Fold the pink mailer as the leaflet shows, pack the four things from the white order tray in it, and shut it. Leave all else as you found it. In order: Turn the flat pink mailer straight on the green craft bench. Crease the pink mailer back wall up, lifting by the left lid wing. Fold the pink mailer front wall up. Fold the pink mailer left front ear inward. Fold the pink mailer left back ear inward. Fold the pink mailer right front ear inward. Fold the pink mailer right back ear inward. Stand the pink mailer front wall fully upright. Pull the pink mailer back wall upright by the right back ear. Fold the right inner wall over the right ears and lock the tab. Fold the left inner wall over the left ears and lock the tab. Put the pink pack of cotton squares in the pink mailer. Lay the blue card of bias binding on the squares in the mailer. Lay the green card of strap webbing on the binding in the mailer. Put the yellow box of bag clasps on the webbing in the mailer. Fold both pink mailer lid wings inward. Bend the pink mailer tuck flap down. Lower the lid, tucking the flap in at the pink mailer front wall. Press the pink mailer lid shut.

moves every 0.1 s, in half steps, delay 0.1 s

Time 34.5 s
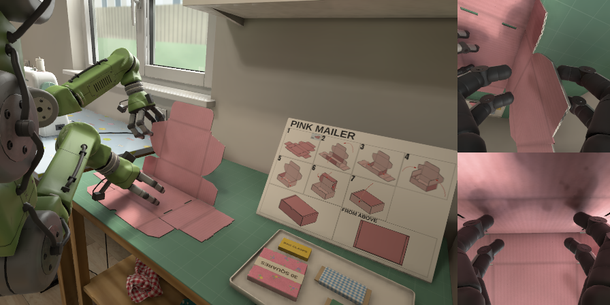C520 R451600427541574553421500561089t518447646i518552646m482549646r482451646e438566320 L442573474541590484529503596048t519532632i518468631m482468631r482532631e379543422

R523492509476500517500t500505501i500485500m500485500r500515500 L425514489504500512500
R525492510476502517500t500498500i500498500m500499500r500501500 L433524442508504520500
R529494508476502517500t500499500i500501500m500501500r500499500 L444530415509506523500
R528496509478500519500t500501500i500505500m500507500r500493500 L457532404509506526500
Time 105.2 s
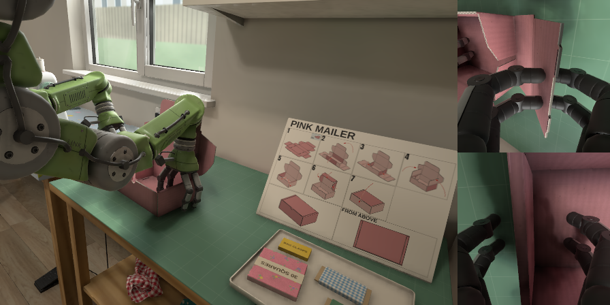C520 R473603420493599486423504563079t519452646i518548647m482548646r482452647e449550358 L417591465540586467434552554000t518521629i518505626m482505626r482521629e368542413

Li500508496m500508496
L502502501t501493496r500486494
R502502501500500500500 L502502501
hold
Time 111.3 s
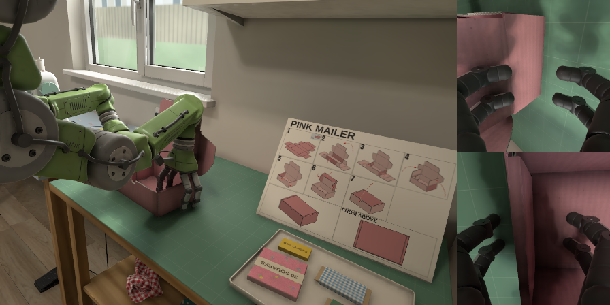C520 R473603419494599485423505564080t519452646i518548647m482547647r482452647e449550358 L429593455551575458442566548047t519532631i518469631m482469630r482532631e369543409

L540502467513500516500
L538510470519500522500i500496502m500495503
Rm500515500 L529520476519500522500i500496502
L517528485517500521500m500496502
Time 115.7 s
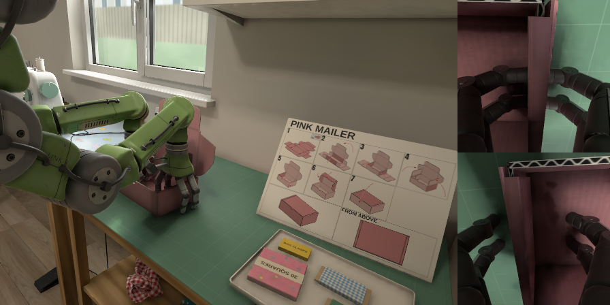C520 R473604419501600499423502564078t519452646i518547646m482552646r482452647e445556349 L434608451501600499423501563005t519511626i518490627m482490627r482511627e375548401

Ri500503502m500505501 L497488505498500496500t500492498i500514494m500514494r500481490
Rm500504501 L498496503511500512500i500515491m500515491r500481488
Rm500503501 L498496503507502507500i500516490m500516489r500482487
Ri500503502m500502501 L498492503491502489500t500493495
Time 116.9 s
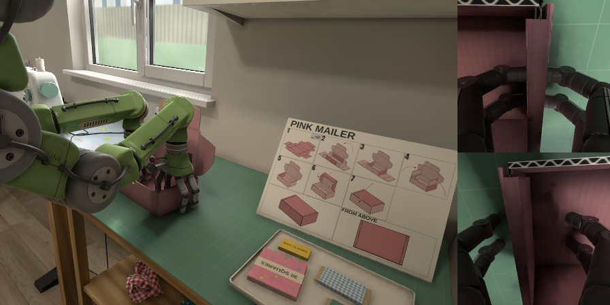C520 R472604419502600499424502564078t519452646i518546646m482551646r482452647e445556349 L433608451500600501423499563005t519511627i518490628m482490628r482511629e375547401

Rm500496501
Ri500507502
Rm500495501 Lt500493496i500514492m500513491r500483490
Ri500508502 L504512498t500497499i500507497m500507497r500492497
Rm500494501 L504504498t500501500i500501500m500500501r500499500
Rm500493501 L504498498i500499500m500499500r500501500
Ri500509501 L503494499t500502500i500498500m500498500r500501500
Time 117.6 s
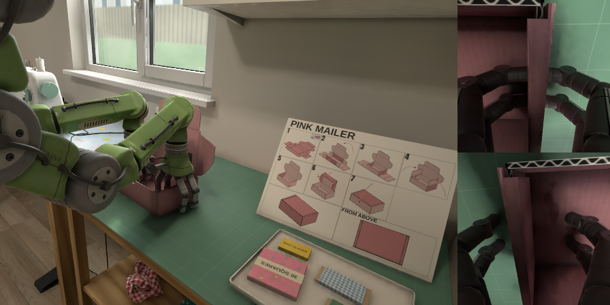C520 R472604419502600499423502564078t519452646i518546646m482551647r482452647e445556349 L434608451500600501423499564006t519512628i518490628m482490629r482512629e375547401

Rm500492500 L501492498t500502500i500497500m500497500r500501500
Ri500510501 L501490498t500503500i500496500m500496500r500503500
L501472498t500503500r500503499
Ri500510501m500492501 L500444500
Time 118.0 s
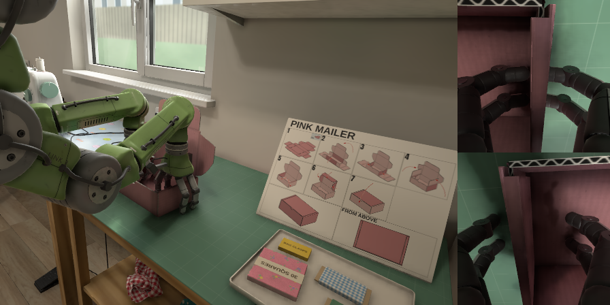C520 R473604419501600499423502564079t519452646i518547646m482549646r482452647e445556349 L434606451500600501423500564013t519515628i518486628m482486629r482515630e375546401

L499426502t500500499
Ri500510501 L499422502t500501501i500498501m500498501r500501501
L515442489497500501500t500502502i500497501m500497501r500502501
Ri500511501 L536470472495500497500i500497502
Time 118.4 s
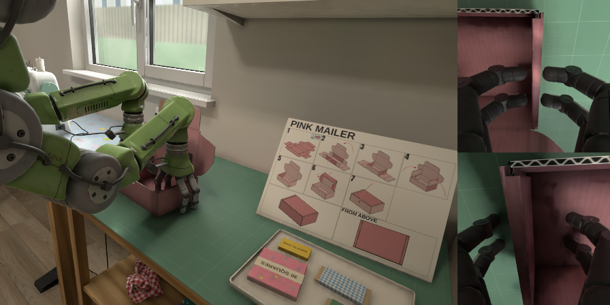C520 R473604419502600499423502564079t519452646i518547646m482549646r482452647e445556349 L435589450501600501423500564018t519517629i518483629m482484629r482517629e376539401

Rm500492501 L534500472495500497500m500498501r500502501
Re494504498 L516518487t499501501m500498501r500501501e504514501
Ri500512501 L504528498
L500530500
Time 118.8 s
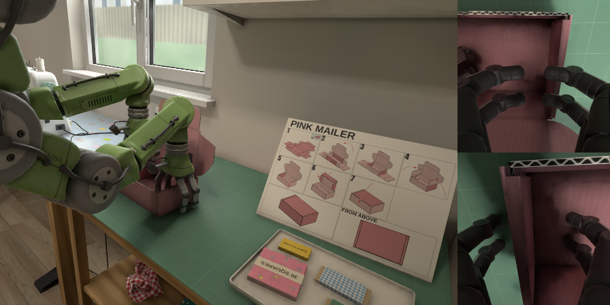C520 R473604419501600499423502564079t519452646i518547646m482549646r482452647e445556349 L439591446502600499423503564021t518519630i518482630m482481630r482519630e377541402

L499524502
Lt500501502
Ri500512501m500492501 L500508500t500502503r500502502
L501490498t501503504r500503503
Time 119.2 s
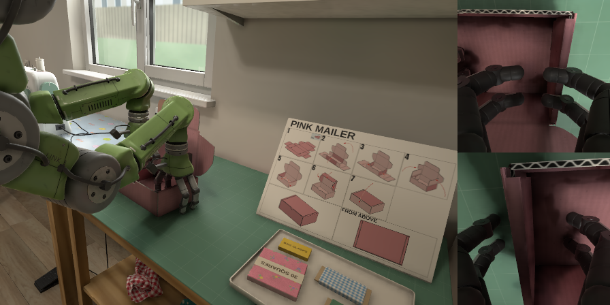C520 R473604419502600499423502564079t519452646i518547646m482548647r482452647e445556349 L440592446502600500423502564019t518517628i518482630m482481630r482517629e378541402

Ri500513501 L501476498
L500464500t500501501r500501500
L500472500t500499499r500500499
Ri500514500 Lr500499499
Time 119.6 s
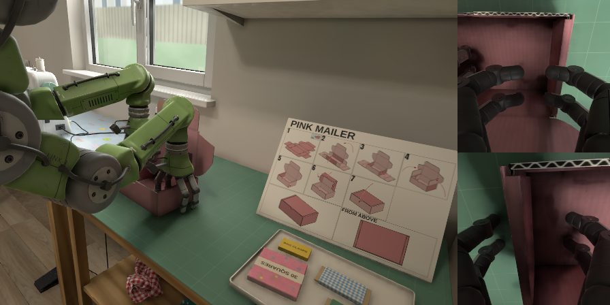C520 R473604419501600499423502564079t519452646i518547647m482548647r482452647e445556349 L440587446503600499423503564022t519520632i518482630m482481630r482520631e378538402

Lt500499499
Ri500514500
R496526492t500498501i500516500m500495501r500499500
R496490492t500493500i500523498m500501501r500493500 L495488504500502500500e499504502
R496436492t500488500i500530496m500509501r500488500e496484502 L489472505501504498500e497502501
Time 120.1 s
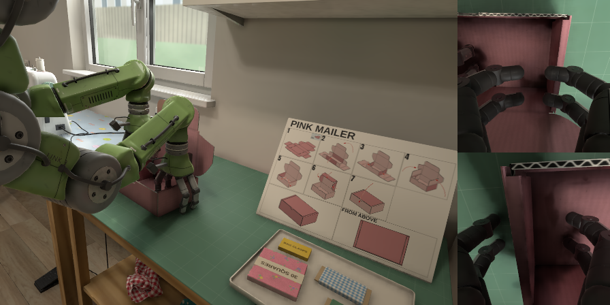C520 R473604418502600499423502564083t519451647i518550647m482548647r482451647e445555348 L440586446502600498423503564021t519519631i518482630m482481630r482519630e378538402

R506392492496506492500t500485500i500520497m500518500r500484500e499486512 L475470507501510498500e488504496
R518382481498512496500t500482500i500507500m500521499r500483500e504494515 L461480507502516497500e480508494
R542412456498526499500m500517498r500486499 L455486508502518497500
R569452424497542501500i500498502m500510499 L456490511504520498500
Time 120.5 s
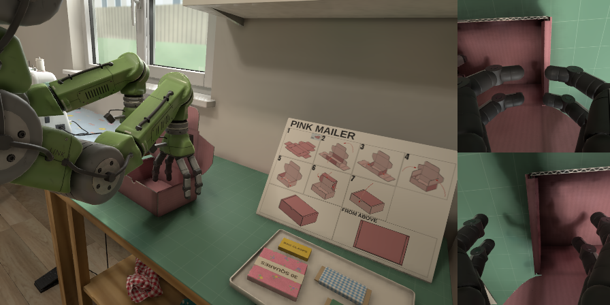C520 R477582413504600497430505571126t519428647i518576645m482569647r482429647e446547349 L433580448505600500430504571021t519519631i518482630m482481630r482519630e374539400

R588486408500554500500t500497500r500497500 L456494511506520499500
R595496408503558499500t500499500i500499501 L457492514506520502500
R597500409501560498500 L457492514508520503500
R597502409501562498500 L457492514508520503500
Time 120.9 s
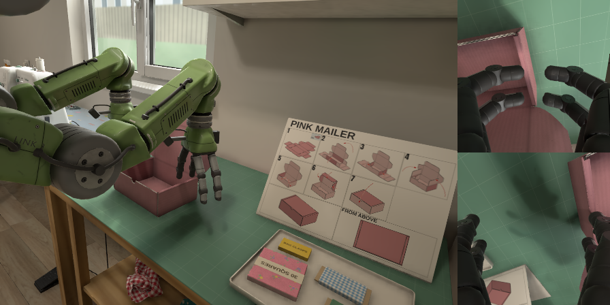C520 R496581394502600497464504593126t519426647i518575646m482574647r482426647e449546341 L424579451505600503442500581021t519519631i518482630m482481630r482519630e369541397

R594502409501562498500 L455492513507520505500
R596500410501562498500 L455492513507520505500
R597500409501562498500 L456492511507520505500
R597502409501562498500 L458492512507518505500
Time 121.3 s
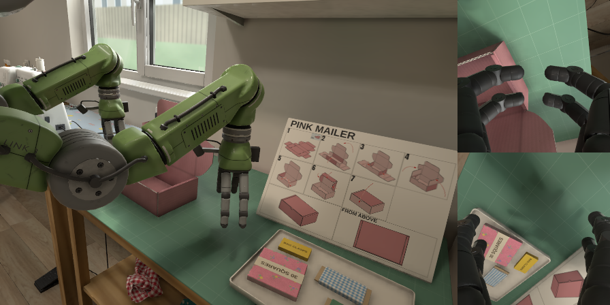C520 R514581378501600498503502600126t519426647i518574646m482574647r482426647e456546338 L415577454504600507453496588021t519519631i518482630m482481630r482519630e366543395

R594502409501562498500 L460494512506516502500
R591500414502560497500 L467494509504514501500
R564498439502542497500 L478496504502510501500
R527498472499518497500
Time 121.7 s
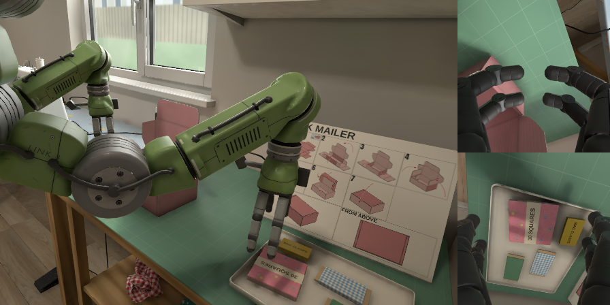C520 R534582359500600500546500589126t519426647i518574646m482574647r482426647e466547336 L408576456504599510464492593021t519519631i518482630m482481630r482519630e363544393

L497500501
hold
hold
hold
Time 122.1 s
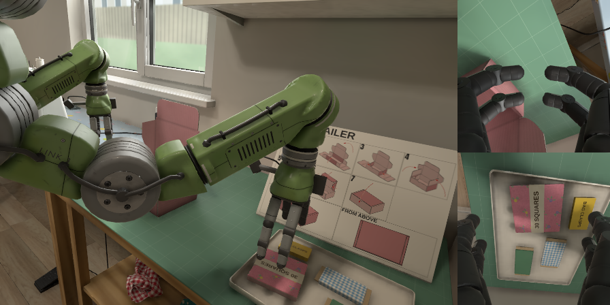C520 R535582358500600499548501588126t519426647i518574646m482574647r482426647e466548336 L407576457504599510464492593021t519519631i518482630m482481630r482519630e364544393

L498498499
R498498499 L497498498
hold
hold
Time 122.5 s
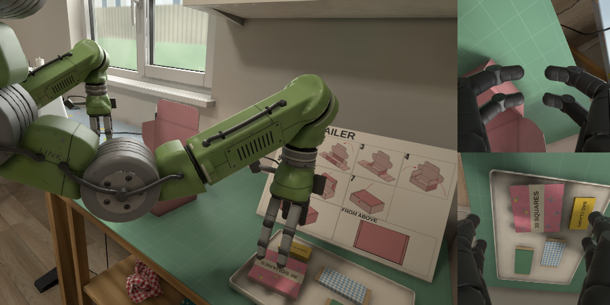C520 R535582358501600499548501588126t519426647i518574646m482574647r482426647e466548336 L407576456504599510464492593021t519519631i518482630m482481630r482519630e363544393

hold
hold
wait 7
R499514502t500501500i500499500m500499500r500501500
R501530503t500507500i500493500m500493500r500507500e499514502
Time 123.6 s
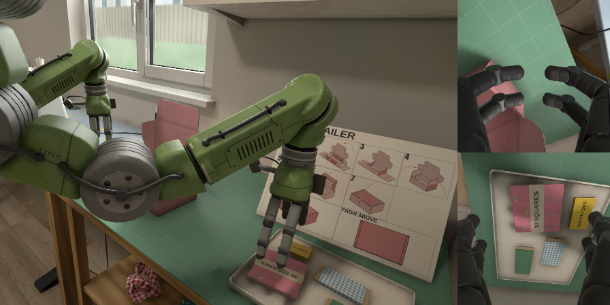C520 R535583358501600499548501588126t519427647i518574647m482574647r482426647e466548336 L407576456504599510464492593021t519519631i518482630m482481630r482519630e363544393

R502538504t500512500i500488500m500488500r500512500e496512499
R502538504t500510500i500489500m500490500r500511500e492510497
R501538503503500499500t500504501i500492502m500493502r500507502e494514498
R501536503t500495500i500499500m500500499r500500499
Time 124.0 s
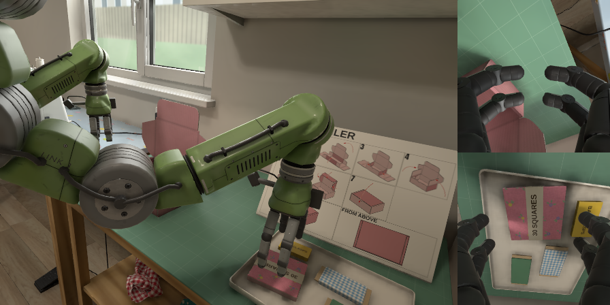C520 R536593359500600500548500588107t519438648i518561648m482561648r482439648e465551336 L407576456504599510464492593021t519519631i518482630m482481630r482519630e363544393

R501536503t500499499i500500499m500499499r500500499
R500536500t500502499 L498498499
R498534499t500505501i500494501m500494501r500506501
R498530499t500514501i500480501m500480501r500521501
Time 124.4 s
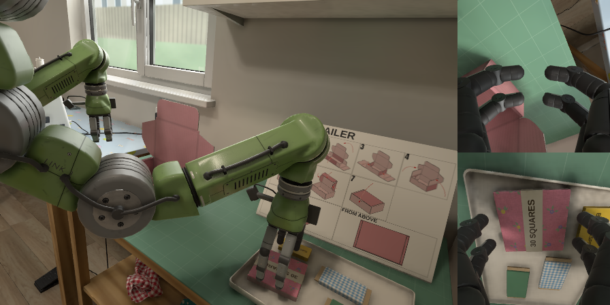C520 R536600360500600500548500588105t519438647i518560647m482559647r482440647e465555336 L407576456504599510464492593021t519519631i518482630m482481630r482519630e363544393

R498524499t500501500i500501500m500501500r500499500
R498518499
R497518498t500494499i500511499m500511499r500490499
Ri500505499m500505499r500494499
